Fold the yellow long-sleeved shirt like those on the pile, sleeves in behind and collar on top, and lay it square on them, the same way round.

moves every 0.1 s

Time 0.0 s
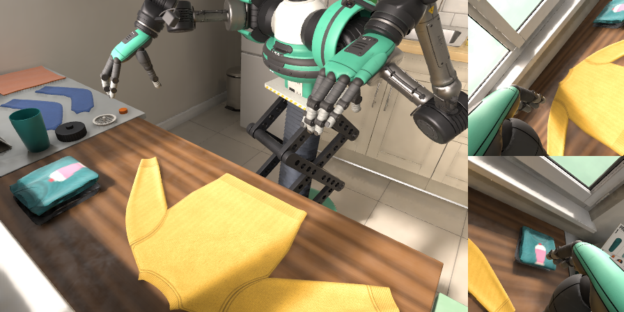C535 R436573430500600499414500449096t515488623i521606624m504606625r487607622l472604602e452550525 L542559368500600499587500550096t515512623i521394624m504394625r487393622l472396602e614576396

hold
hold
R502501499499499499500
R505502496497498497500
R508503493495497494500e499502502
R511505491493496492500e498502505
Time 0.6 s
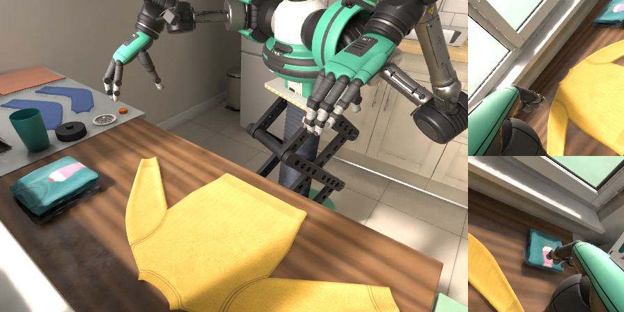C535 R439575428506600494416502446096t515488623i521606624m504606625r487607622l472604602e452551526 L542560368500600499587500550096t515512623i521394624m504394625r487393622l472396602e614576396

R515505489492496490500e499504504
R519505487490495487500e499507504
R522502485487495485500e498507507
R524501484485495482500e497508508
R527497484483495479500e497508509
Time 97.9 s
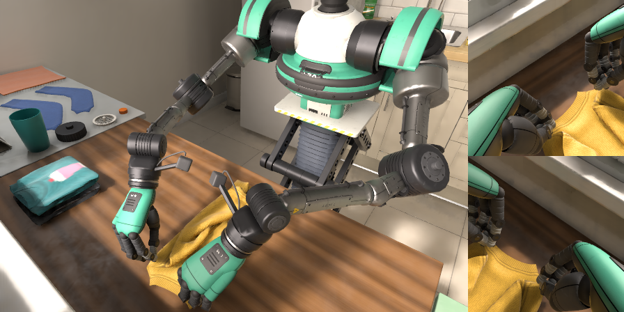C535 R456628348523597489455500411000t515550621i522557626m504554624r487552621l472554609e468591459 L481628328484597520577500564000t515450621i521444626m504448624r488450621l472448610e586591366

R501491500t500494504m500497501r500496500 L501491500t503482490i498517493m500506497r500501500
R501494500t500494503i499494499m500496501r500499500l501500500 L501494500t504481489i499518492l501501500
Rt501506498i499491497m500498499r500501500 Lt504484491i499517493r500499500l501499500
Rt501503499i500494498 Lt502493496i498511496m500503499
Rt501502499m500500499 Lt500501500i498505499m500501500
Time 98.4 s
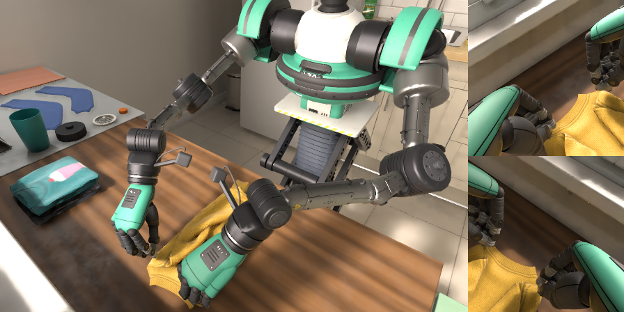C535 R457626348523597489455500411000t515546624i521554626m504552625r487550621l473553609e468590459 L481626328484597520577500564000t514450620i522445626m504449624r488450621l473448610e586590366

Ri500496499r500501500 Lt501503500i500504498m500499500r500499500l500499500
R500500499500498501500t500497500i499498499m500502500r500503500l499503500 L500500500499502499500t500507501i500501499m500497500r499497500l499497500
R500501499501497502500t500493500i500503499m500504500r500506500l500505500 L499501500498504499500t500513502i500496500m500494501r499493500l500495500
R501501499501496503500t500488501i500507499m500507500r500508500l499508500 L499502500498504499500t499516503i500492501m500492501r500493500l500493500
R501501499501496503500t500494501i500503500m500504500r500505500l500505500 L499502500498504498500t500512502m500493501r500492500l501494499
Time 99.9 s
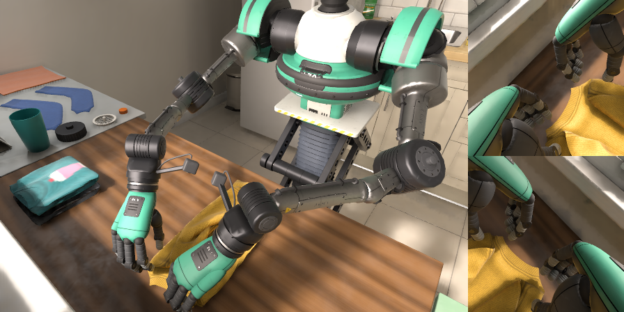C535 R457629346512599496472500404038t514520624i521574625m504574625r487574621l472576610e469587455 L480629328494599511588500547039t515480624i521427625m503426625r487425621l473424609e583588365

R500501499501496502500t501494500i500506500m500506500r500506500l500506500 L499501500498504499500t500506500i500494500m501495500r500495500l500494500
R500501499500497502500 L500501500498503499500t500504500l500496500
Lm500497500
hold
L500499500
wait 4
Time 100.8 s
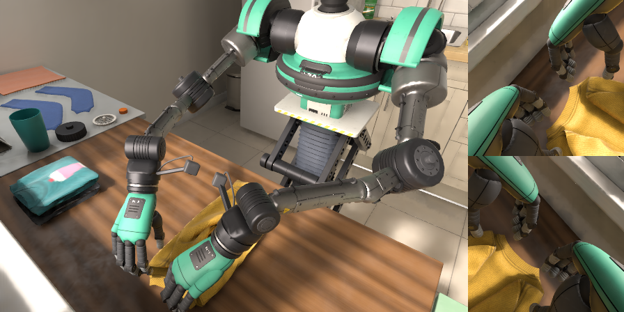C535 R457629346510599497476500403047t515516624i521578625m504578625r487579621l472581610e469587454 L480629327495599510590500544048t515484624i521422625m504421625r487422621l473419609e582588365

L499500500
hold
hold
hold
R501502500501499501500t500499500 L501501502499501500500t500501500i500499500m500499500r500499500l500499500
R502504500501498501500i500501500m500501500r500501500 L501504504499502500500t500502500i500498500r500498500l500498500
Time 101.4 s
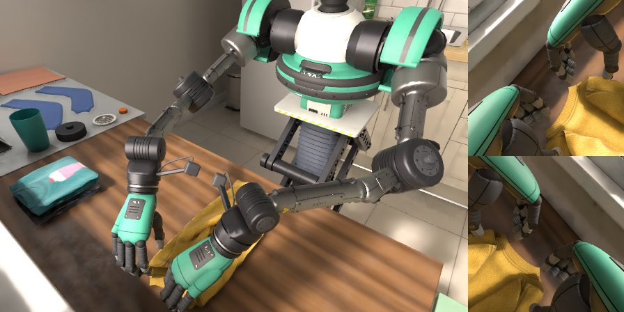C535 R457630346510600498477500403048t515515624i521578625m504578625r487579621l472581610e469587454 L480630328496600509590500543049t515485624i521421625m504421625r487421621l473419609e582588365

R502505500500498501500 L501506504499502499500m500499500
R502505500500498501500 L501505504t500502500m500499500
R501505500 L501505503500501500500
R501505500500499500500 L501505502500501500500
R501505500 L501505501
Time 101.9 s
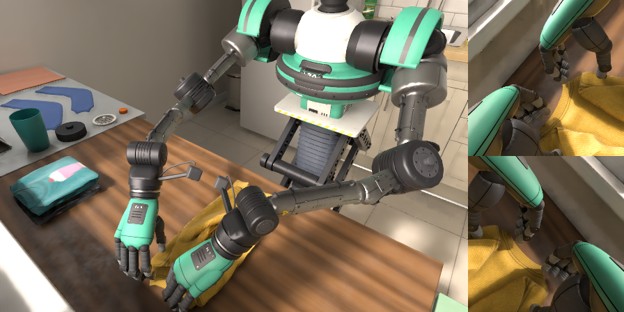C535 R457633346509600498479500402049t515515624i521579625m504579625r487580621l472581610e470588454 L480633329496600508591500541052t515487624i521420625m504420625r487420621l473418609e582589366

R500504501 L500504500
R500504501 L500504500
R500504500 L500503501
R500504500 L500503501
R500503500 L500503500
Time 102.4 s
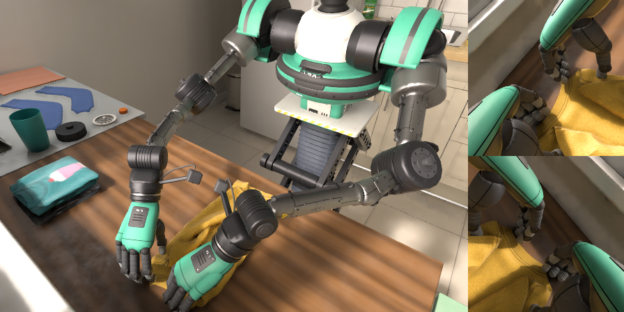C535 R457635346509600498479500402049t515515624i521579625m504579625r487580621l472581610e470588454 L480634329497600508591500541052t515487624i521420625m504420625r487420621l473418609e582590366

hold
hold
R500502501t500502500i500498500m500498500r500498500l501499500 L501502500t501498500i500502500m500502500r500502500l500502500
Rt500506500i500497500m500499500r500494500l501495500 L502502501t501493500i499504500r500506500l500506500
R500502502t501516498i499492499m500496499 L503502501t501481498i499509499m500505499
R500502502t502526495i499487498m500494499r500496500l500496500 Lt502471494i499514498m500508498r500505500l500505500
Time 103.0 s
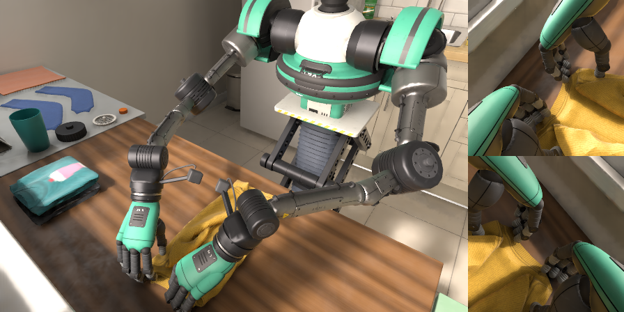C535 R457635346509600498479500402041t515520624i521575625m504577625r487575621l473577610e470588454 L481634330497600508591500541041t515480624i521425625m504423625r487425621l473423609e583590366

R500502502t502529492i499485497m500491498r500496500l500497500 L502502500t502472492i500515497m500510498r500504500l500504500
R500501502t502521493i500487497m500491499r500494500l500494500 Lt502483495i500511498m500509499r500506500l500506500
R500500502t500509498i500492499m500493500r500493500l500493500 L502500501t500497500m500506500r500508500l500508500
R500499502t499499502i500496500r500494500l500493500 Lt499504503i500502501r500507500l500507500
R500499502t499497502m500497500r500494500l500494500 L503500501t499507503i500501501m500502501r500506500l500506500
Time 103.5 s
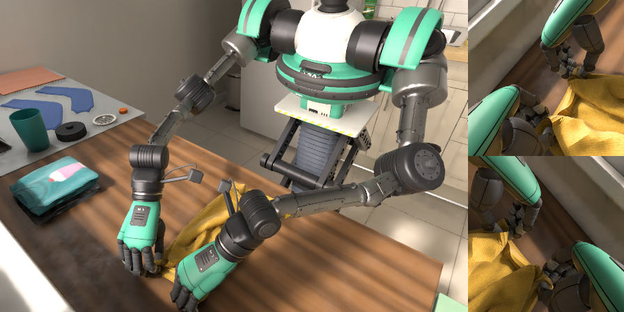C535 R458635347509600498479500402005t517544619i521562624m504566624r487566621l473568610e470589455 L482635330497600508591500541006t517457619i521438623m504434624r487434621l472432609e584590366

R500500502t499496502i500497500m500497500r500495500l500495500 Lt499506503m500502501r500504500l500504500
R500501502t499495502i500499500r500496500 L502500500t499506502r500504500l500504500
R500501503t499497501i500499500l500498500 L502501501t500503501m500503500
R501500503t500501500i500498500m500498500r500498500l500498500 L503501501t500500501i500502500r500502500
Rt500504499i500496499m500498500 L503501501t500497500i500503500l500501500
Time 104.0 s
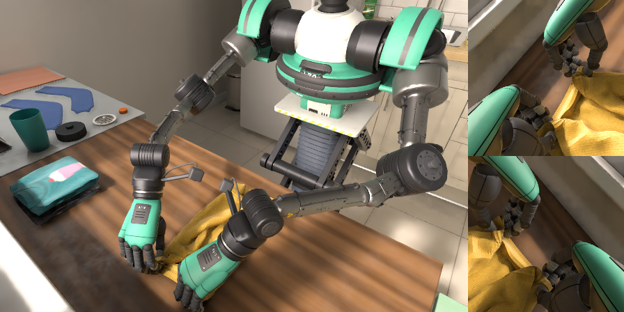C535 R458635348509600498479500402008t516540621i521561624m504564624r487561621l473563610e469590457 L483635330496600508591500541010t516462622i521438624m504436625r487439621l472438609e585591366

R500500502t501512496i500492498m500495499 L502501501t501490497i500507498m500505499r500501500
R500500502t501515494i500490497m500494499r500499500l500499500 L502501501t501485494i500510497m500507498r500502500l500502500
R500500502t502516493i499488496m500494498r500498500l500498500 L502501501t501485494i500510497m500507498r500502500l500502500
R500500502t502516493m501494498r500498500l500498500 L503501500t502484493i499511497m501507498r500502500l500502500
R500500502t502517492i499486495m501494498r500497500l500497500 L503501500t502481491i499513495m501507497r500502500l500502500
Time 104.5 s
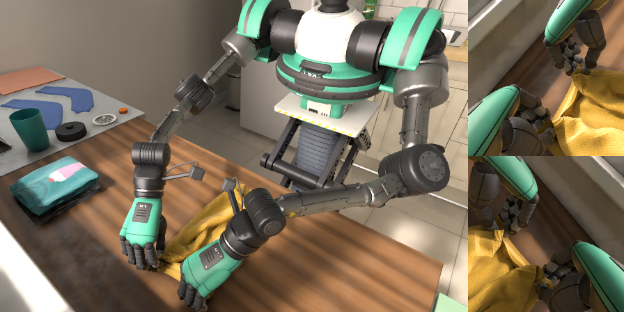C535 R458635349509600498479500402000t516545620i520559624m504560624r487558621l472560610e469590458 L484635331496600508591500541002t516457621i521441624m504440624r487442621l472440609e586591366

R500500502t502517492m500493498 L502501501t502481491i499514495m500508497r500502500l500502500
R500501502t502518492i500485495 L502501501t502480490r500502500
R500501502t502518491m500493497r500498500l500499500 L503501501l500502500
R500500502t502519491i499484494m501492497l500498500 Li499515494m501508497r500502500
Rr500498500 Lt502480490
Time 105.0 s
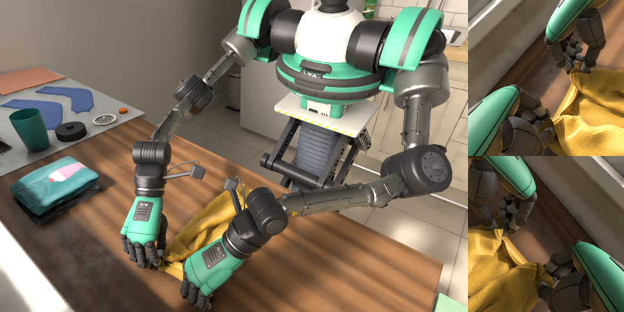C535 R458635350509600498479500402000t517545621i522559625m504559624r487555621l472557610e469591458 L485635331496600508591500541001t516457621i521441625m504440624r487445622l472443609e588592366

Ri498483494
Rt502520490l500499500 Li500516494m500508497
Rm500492497
Ri500482493m500492497r500499500l500499500
Lt502479490m501509497
Rt502521489l500499500 Ll501501500
Rm501492497r500499500
Li499517494r500501500
hold
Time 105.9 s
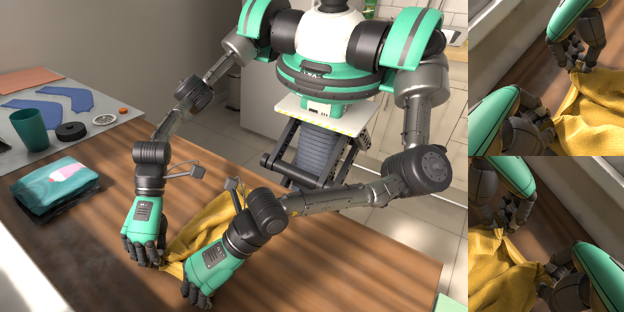C535 R458635350509600498479500402000t517545621i522559625m504557625r487552621l472555610e468591458 L485635331496600508591500541001t517457622i522441625m505441625r487446622l473444609e588592366

Lt502478489m500509496
R500499500 L500500500l500501500
R500495499 L500496499r500501500
R500490498t502522489 L499491499
R501486498500500499500i498482493l500499500 L498487499501500501500m500509496
R501485498 L497485499
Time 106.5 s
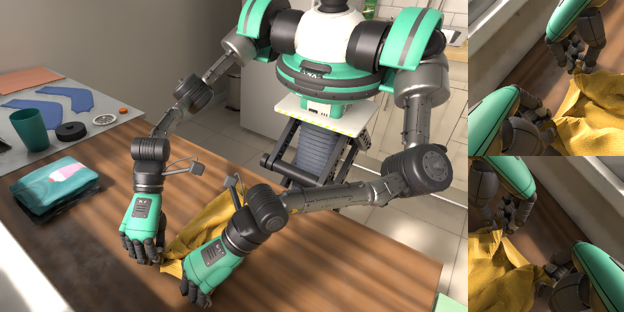C535 R458632349509600498479500402000t517545622i521559626m504556625r487552621l472554610e468590458 L484632331496600509591500541001t517457622i522442625m504441625r487448622l473445609e587591365

R500485498 L497485499m500509496
R500485497499500499500t502522489 L497485498
R499485497r500499500 L498485498501500500500i498517493
R499485497 L498485497
R499485497i500481493 L498485497
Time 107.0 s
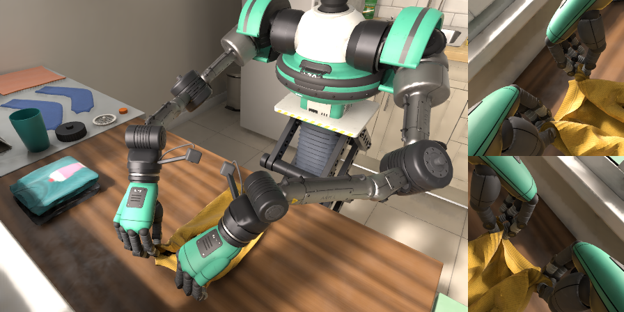C535 R458624348510599497479500402000t516545622i520559626m504556625r487552621l472554610e467587456 L483624330496599510591500541001t517457622i523442625m504442625r487448622l473445609e585588364

R498484497500500499500 L498484497500500501500
R497483496499500499500m500493497 L497484496
R497484496t502523488m500492496 L497484495501500501500
R497484495499500500500 L496484495501500501500
R497483495499500499500l500499500 L496483495500500502500
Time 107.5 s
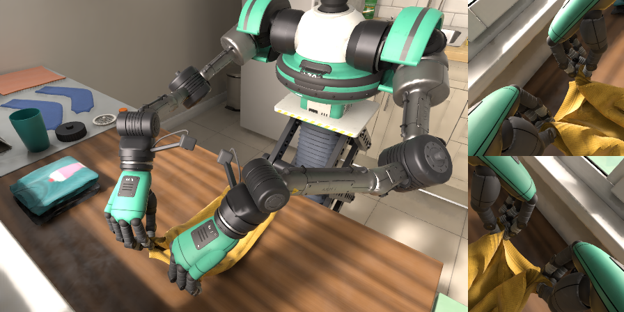C535 R457615346511599496479499402000t517544622i522558626m504556625r487551621l472554610e467583453 L481615328494599511591501541001t517457622i523442625m504442625r487448622l473445609e583584363

R496483495499500499500 L496483495
R495482494498500500500 L496482494500500501500
R495482494 L496481493500500502500
R495482494498500500500 L496482493
R495482493 L495482493500500501500
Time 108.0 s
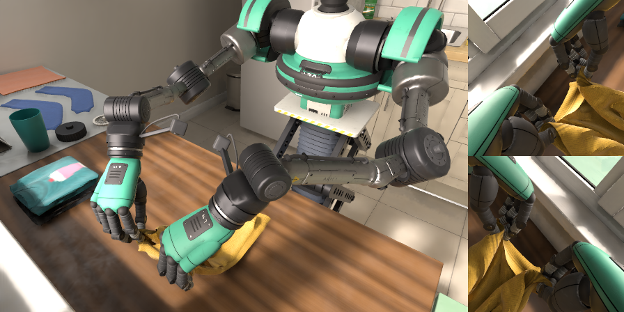C535 R454606342512599493479496402000t517544622i522558626m504556625r487551621l472553610e467578450 L479605324491599511591504541001t517457622i523442625m504442625r487448622l473445609e580579362

R495483494498500500500 L496483494500500501500
R497490497 L498489496e499492497
Re498495500 Le502496498
hold
R500499500 L500500501500500501500
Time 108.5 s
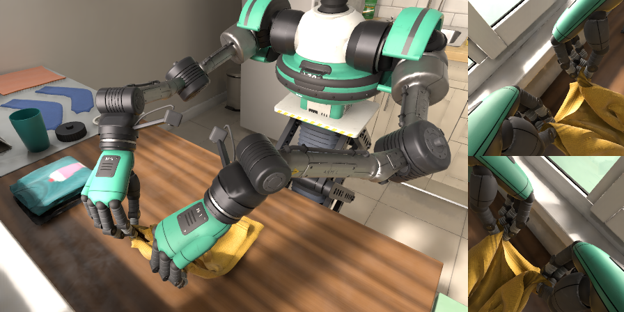C535 R453601340512599492479495402000t517544622i522558626m504556625r487551621l472553610e467575448 L477601322490599511591505541001t517457622i523442625m504442625r487448622l473445609e578576361

hold
hold
L500499500
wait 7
R505498508 L506499508
R510497515500501500500 L511497516
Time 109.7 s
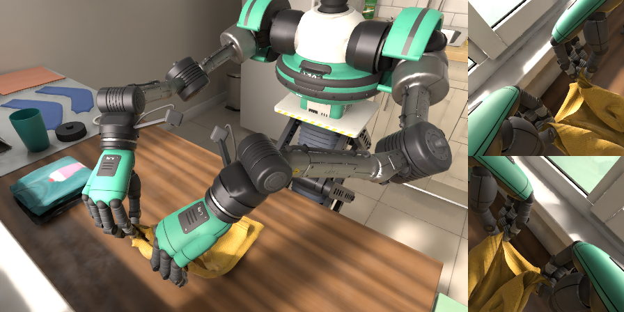C535 R454601342512599492479494402000t517544622i522558626m504556625r487551621l472553610e466576450 L478601324489599511591505541001t517457622i523442625m504442625r487448622l473445609e580577361

R512497519499501500500 L513497519499499501500
R512498519499501500500 L513497519
R512499518499501500500 L513499519500499501500
R512499518498501500500e492508520 L513499518500499502500
R513499519498501500500 L514500518500499502500
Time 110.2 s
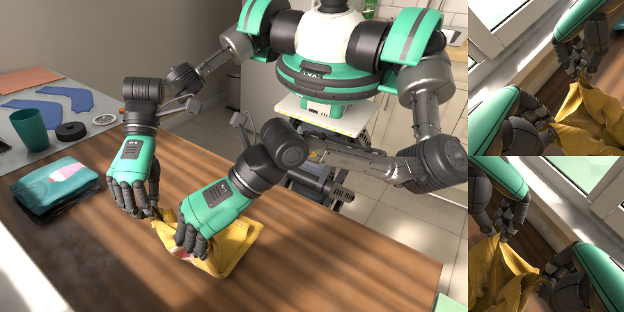C535 R460600352511599489477491403000t517544622i522558626m504556625r487551621l472553610e462583461 L485600334487599509590509543001t517457622i523442625m504442625r487448622l473445609e590583360

R514500520498501500500 L514499520499499502500
R514501520497501500500i498481492 L514501521499499503500
R513502520496501501500 L514502521499499504500
R513505521496501501500 L514505520499498504500
R514507522495502501500 L515507521498498504500t502477489
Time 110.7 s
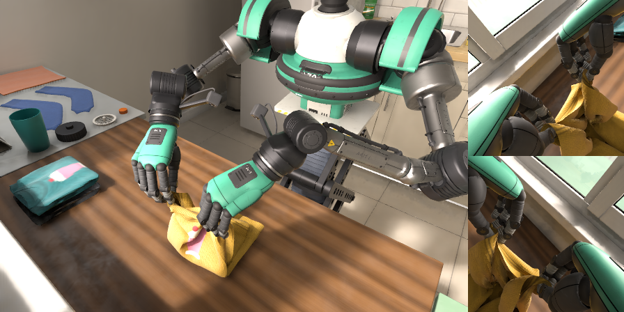C535 R467601362509598482475485404000t516544622i519559626m504556624r487551621l472553610e459589473 L492601345480598505588515545001t517457622i523442625m504442625r487448622l473445609e602589362

R514509522495502501500 L515509521498499505500
R513510521495501501500 L514510521498499505500
R513512519495501502500 L513511520498499505500e524507507
R512514518495501502500 L513513519498498505500e524506508
R512516518495502501500 L513515518498498505500m501510496l500501500
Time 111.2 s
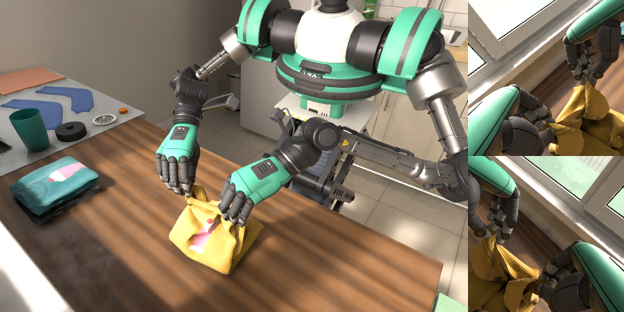C535 R474607373506596471473474407000t516544622i519559626m504556624r487551621l472553610e460595488 L500607355471596500585526546000t517457622i523441625m504442625r487448622l473445609e616594366

R511517518495502501500 L512517517497499505500
R510517516495501502500 L511517516497499504500
R509516514496501502500 L510516514498499504500
R508515512496501501500 L508515512498499504500
R507514510496501501500 L507514510498499503500
